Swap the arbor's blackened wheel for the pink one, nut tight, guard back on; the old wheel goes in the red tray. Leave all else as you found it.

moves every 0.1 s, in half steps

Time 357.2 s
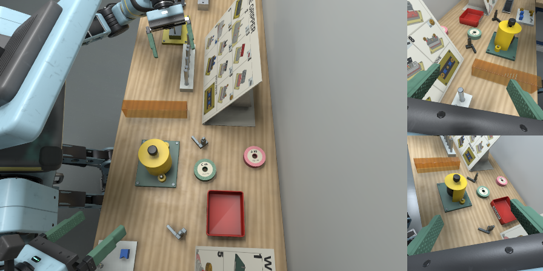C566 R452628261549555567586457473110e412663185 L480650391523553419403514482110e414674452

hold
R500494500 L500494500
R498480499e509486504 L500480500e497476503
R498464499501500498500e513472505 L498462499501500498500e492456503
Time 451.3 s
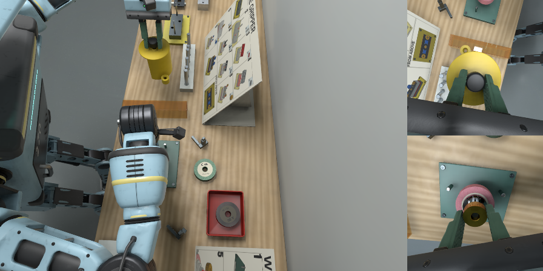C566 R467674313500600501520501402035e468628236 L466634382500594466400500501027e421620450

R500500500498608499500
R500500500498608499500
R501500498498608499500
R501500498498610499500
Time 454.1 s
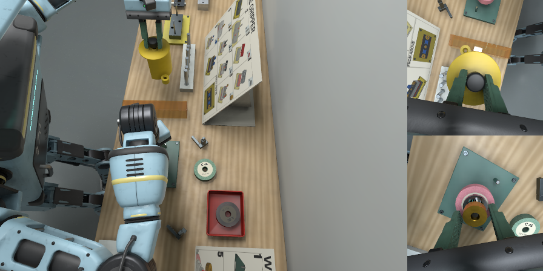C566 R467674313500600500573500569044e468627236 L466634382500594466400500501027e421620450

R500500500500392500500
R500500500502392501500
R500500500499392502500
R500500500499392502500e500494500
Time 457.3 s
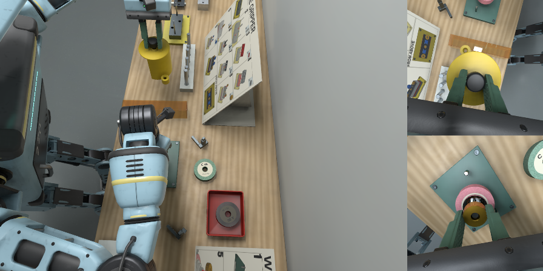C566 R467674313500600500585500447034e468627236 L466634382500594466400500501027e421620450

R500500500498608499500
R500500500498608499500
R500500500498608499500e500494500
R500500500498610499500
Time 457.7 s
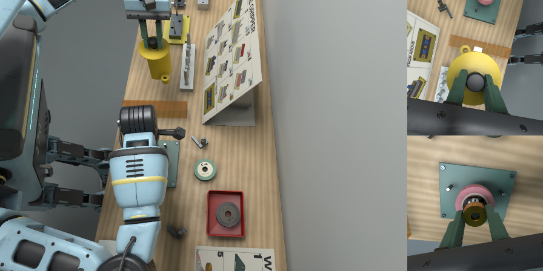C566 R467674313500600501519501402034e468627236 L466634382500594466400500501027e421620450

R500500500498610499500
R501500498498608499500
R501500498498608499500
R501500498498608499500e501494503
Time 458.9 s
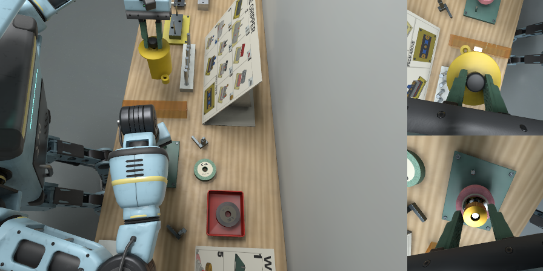C566 R467674313500600500416500445044e468628236 L466634382500594466400500501027e421620450

R500500500500392500500e500496500
R499502502500390500500
R500500500500392500500
R500500500499392502500
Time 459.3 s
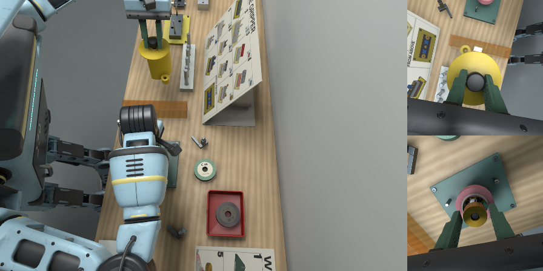C566 R467674313500600500484500401044e468627236 L466634382500594466400500501027e421620450

R500500500499392502500
R498500499500392500500e501496498
R500500500502392501500
R500498500502392501500
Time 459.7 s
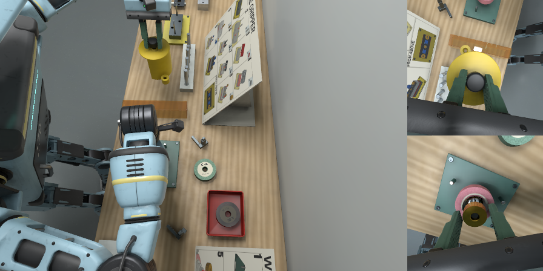C566 R467674313500600500562500421044e468628236 L466634382500594466400500501027e421620450

R500498500500392500500
R500500500500392500500e500496500
R500500500500392500500
R500500500500392500500
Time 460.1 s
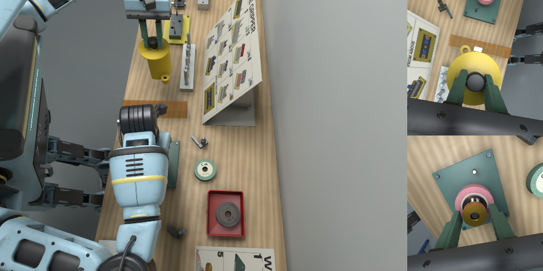C566 R467674313500600500600500492044e468627236 L466634382500594466400500501027e421620450

R500500500499392502500
R500500500499392502500
R500500500502390501500e499496497
R498500499502390501500
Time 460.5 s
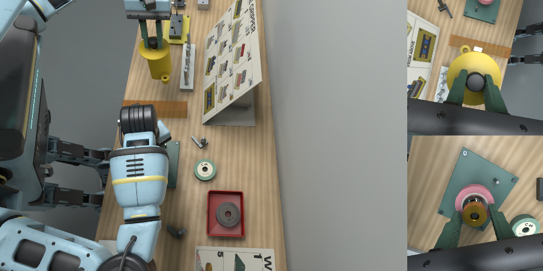C566 R467674313500600500573500569044e468628236 L466634382500594466400500501027e421620450

R498500499500392500500
R500500500500392500500
R500500500499392502500
R500500500499392502500e500496500
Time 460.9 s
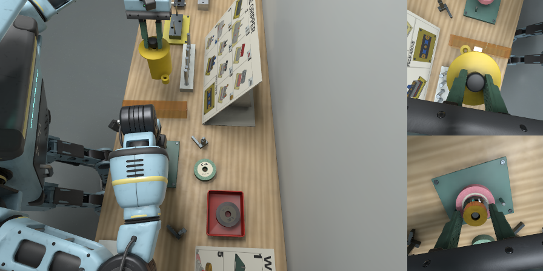C566 R467674313500600500499500600044e468628236 L466634382500594466400500501027e421620450

R500500500500392500500
R500500500500392500500
R500502500500390500500
R500500500500392500500
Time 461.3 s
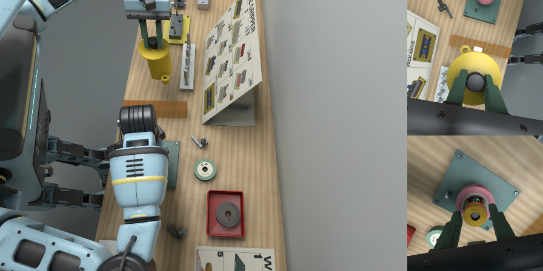C566 R467674313500600500425500567044e468628236 L466634382500594466400500501027e421620450

R500500500499392502500e501494498
R500500500499398502500
R500498500500436500500
hold
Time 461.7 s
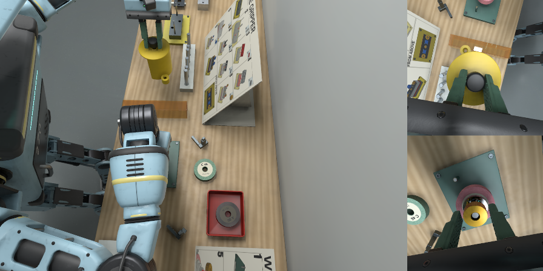C566 R467674313500600500401500514044e468627236 L466634382500594466400500501027e421620450

R500500500500498500500
hold
R500500500500508500460
R500500500500546500460
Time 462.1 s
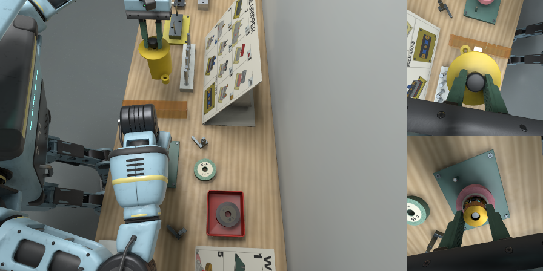C566 R467674313500600500402500521035e468627236 L466634382500594466400500501027e421620450

R500500500500586500464
R500500500501606498500
R500500500501608498500
R500500500498608499500e501494498
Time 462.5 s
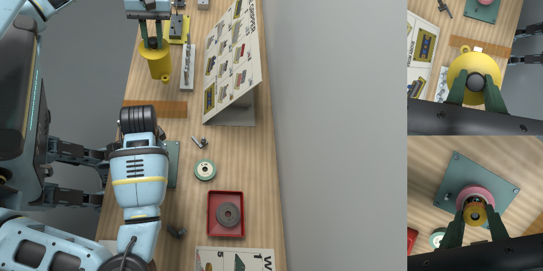C566 R467674313500600500446500584034e468628236 L466634382500594466400500501027e421620450

R500500500498608499500
R500500500498608499500
R500500500498610499500
R500500500498610499500
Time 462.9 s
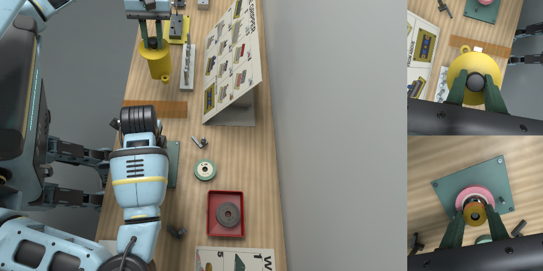C566 R467674313500600501526499597034e468628236 L466634382500594466400500501027e421620450

R500500500498608499500e501494498
R500500500498608499500
R500500500498608499500
R500500500498608499500
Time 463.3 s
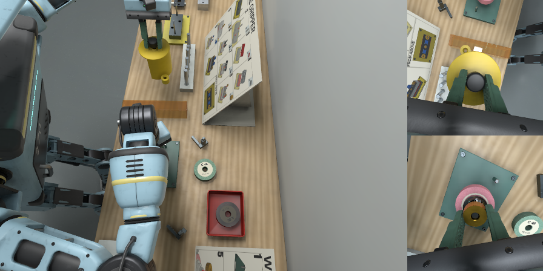C566 R467674313500600500588500547034e468628236 L466634382500594466400500501027e421620450

R500500500498608499500
R500500500498608499500
R500500500500608500500e500494500
R500500500500608500500
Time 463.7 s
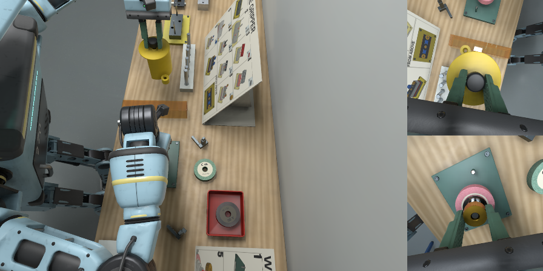C566 R467674313500600500594500467034e468628236 L466634382500594466400500501027e421620450

R500500500498610499500
R500500500498608499500
R500500500498608499500
R500500500498608499500
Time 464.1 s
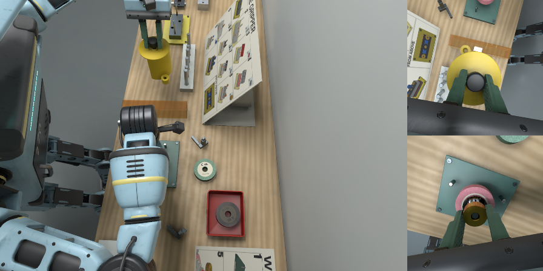C566 R467675313499600501539501408034e468628236 L466634382500594466400500501027e421620450

R500500500498608499500e500494500
R500500500498610499500
R500500500498608499500
R501500498498608499500
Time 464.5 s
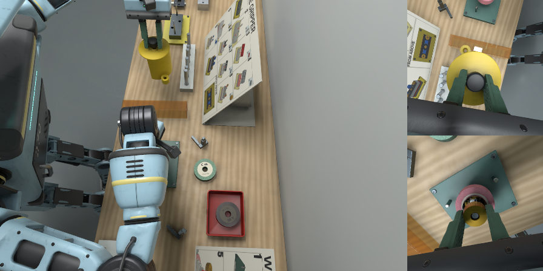C566 R467675313500600501459501409034e468628236 L466634382500594466400500501027e421619450

R500500500498608499500
R500500500498608499500e502494501
R500500500498602499500
R500500500498564499500
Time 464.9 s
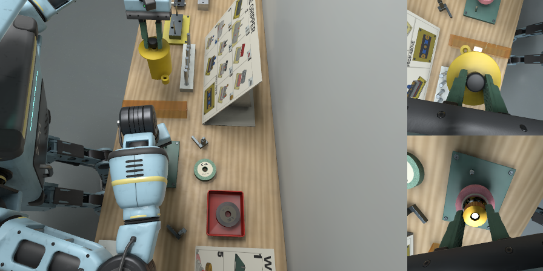C566 R467675313500600501407500462034e468628236 L466634382500594466400500501027e421620450

hold
R500500500500504500500
hold
hold
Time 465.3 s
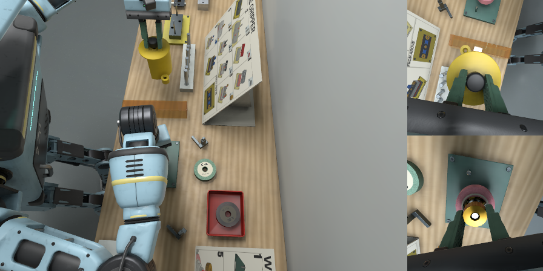C566 R467675313500600501406500466034e468628236 L466634382500594466400500501027e421620450

R500500500499454502510
R500500500499408502500
R500500500500392500500
R500500500500392500500
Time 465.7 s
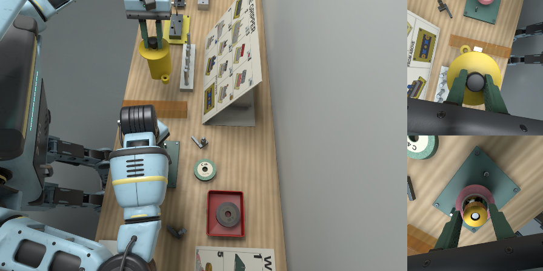C566 R467675313500600500446500416044e468628236 L466634382500594466400500501027e421620450

R501500498500390500500e500494500
R500500500500390500500
R500500500500392500500
R500500500499392502500
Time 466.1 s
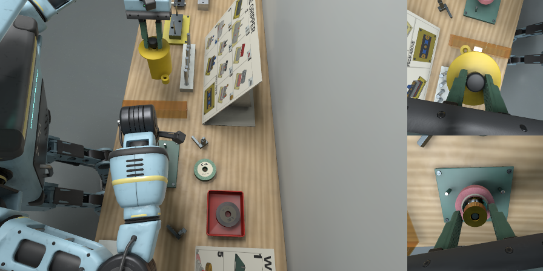C566 R467675313500600500526500403044e468628236 L466634382500594466400500501027e421620450

R500500500499392502500
R498500499502392501500e499496497
R498500499502392501500
R500498500500392500500
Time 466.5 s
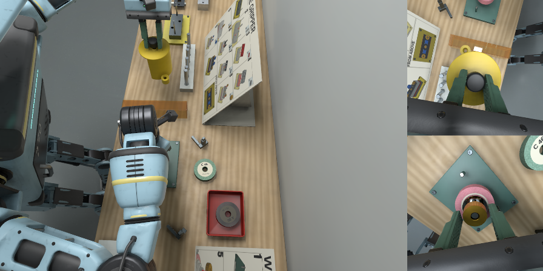C566 R467675313500600500589500454044e468628236 L466634382500594466400500501027e421620450

R500500500500392500500
R500500500500392500500
R500500500500392500500e499496497
R500500500499392502500
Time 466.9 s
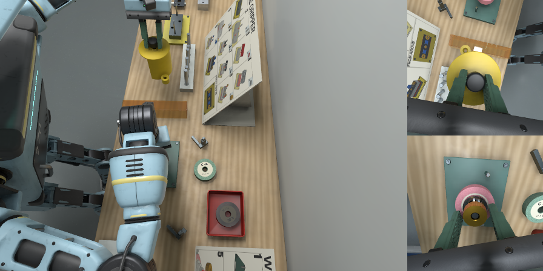C566 R467674313500600500594500534044e468628236 L466634382500594466400500501027e421620450

R500500500499392502500
R500502500501392503500
R500500500502392501500
R500498500500392500500e501494498
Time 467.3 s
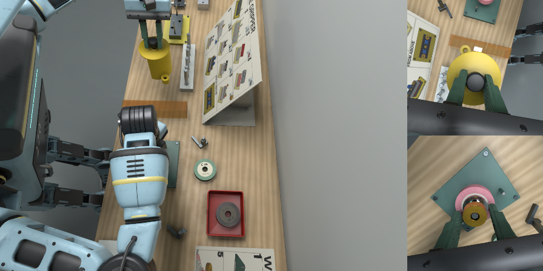C566 R467675313500600500539500592044e468628236 L466634382500594466400500501027e421620450

R500498500500392500500
R500500500500392500500
R500502500500392500500
R500500500499390502500
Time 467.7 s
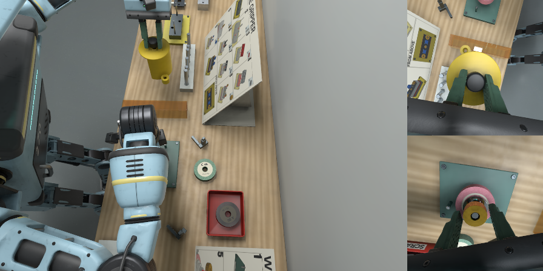C566 R467675313500600500458500591044e468628236 L466634382500594466400500501027e421620450

R500500500499390502500e501494498
R500500500500392500500
R498500499500392500500
R498500499500400500500
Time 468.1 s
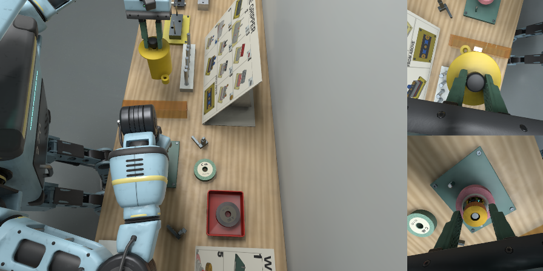C566 R467675313500600500405500531044e468628236 L466634382500594466400500501027e421620450

R500500500500438500500
R500500500500480500500
hold
hold
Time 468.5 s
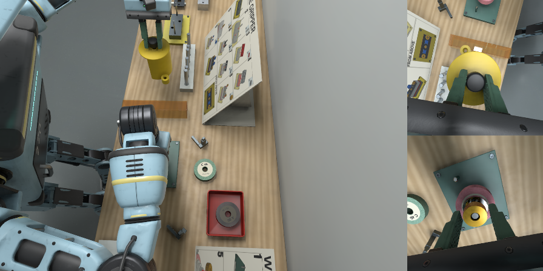C566 R467675313500600500401500513044e468628236 L466634382500594466400500501027e421620450

R500500500500544500460
R500500500500586500460e500496500
R500500500500600500464
R500500500500602500500
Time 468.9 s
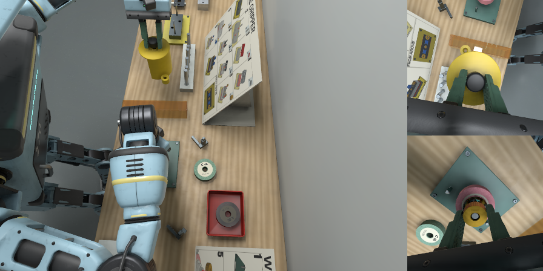C566 R467675313500600500426500568035e468628236 L466634382500594466400500501027e421620450

R500500500500604500500
R500500500500602500500
R500500500500602500500e500494500
R500500500498602499500
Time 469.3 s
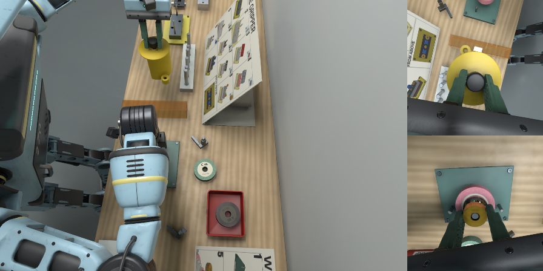C566 R467675313499600500496500600035e468628236 L466634382500594466400500501027e421620450

R500500500498602499500
R501500498499602497500
R501500498498602499500
R501500498498602499500
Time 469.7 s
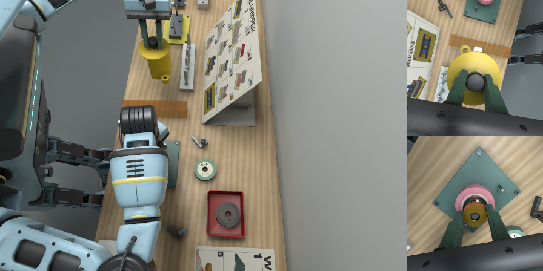C566 R467675313500600501567500575035e468628236 L466634382500594466400500501027e421620450

R500500500498602499500e501494503
R500500500498604499500
R501500498498602499500
R501500498498602499500
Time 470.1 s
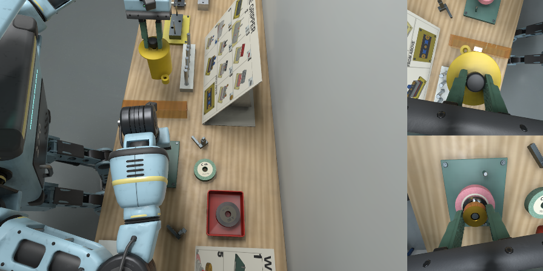C566 R467675313500600500600500506035e468628236 L466634382500594466400500501027e421620450

R501500498498602499500
R500500500498598499500
R500500500498576499500e501494498
R500500500500554500500
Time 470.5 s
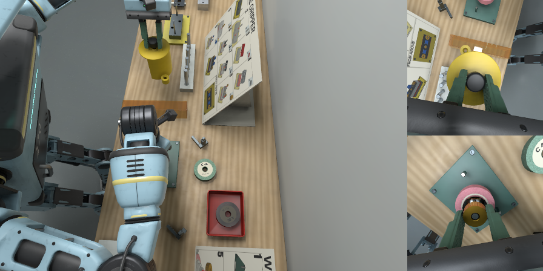C566 R467675313499600500583501444035e468628236 L466634382500594466400500501027e421620450

R501500498500544500500
R501500498498542499500
R500498500498544499500
R500498500499544497500
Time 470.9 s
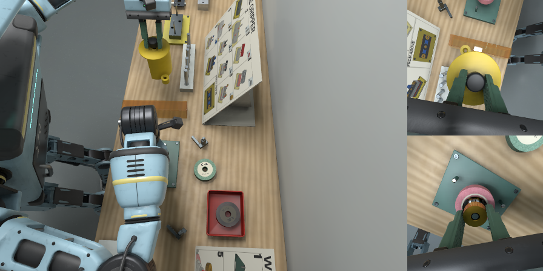C566 R467675313499600500560501420035e468628236 L466634382500594466400500501027e421620450

R500498500499542497500
R500498500498542499500
R501498498498542499500
R500498500498542499500
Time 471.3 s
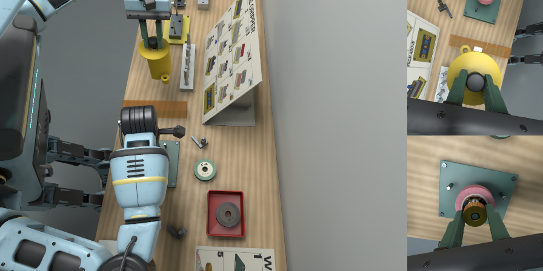C566 R467675313499600500532500405035e468628236 L466634382500594466400500501027e421620450

R500498500498544499500
R500498500500542500500
R500498500501532498500
R500500500500522500500
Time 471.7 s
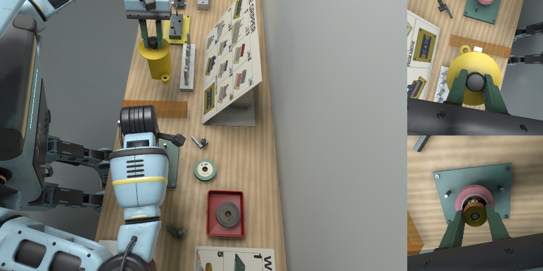C566 R467675313500600500506500400035e468629236 L466634382500594466400500501027e421620450

R500500500500516500500
R500500500500514500500e500492500
R500500500498514499500
R500500500498516499500
